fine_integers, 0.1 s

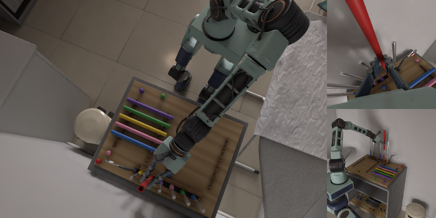R 739 153 285, 78 -9 -61, -12 -99 -1, 18. Base. Camera 647 159 1100, -17 -14 -97, -60 80 -1
73920,15321,28538,27769,-1668,13601,1801,0,0,0

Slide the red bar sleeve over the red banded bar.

73834,15296,23700,27807,-1652,13589,1360,-4,-21,0
